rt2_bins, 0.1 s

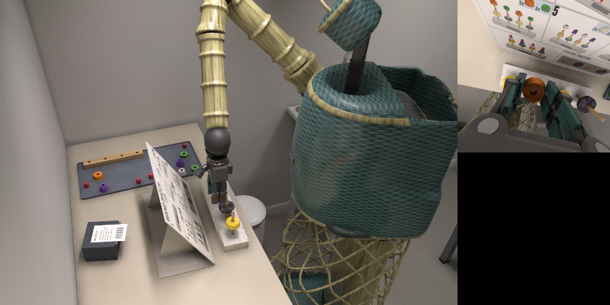R 456 41 1070, 1 -1 -100, 26 -97 1, 39. Base. Camera 453 1080 2058, -3 -79 -61, -100 3 1

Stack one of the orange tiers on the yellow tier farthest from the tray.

0 121 140 127 128 128 128 187 128 128 128
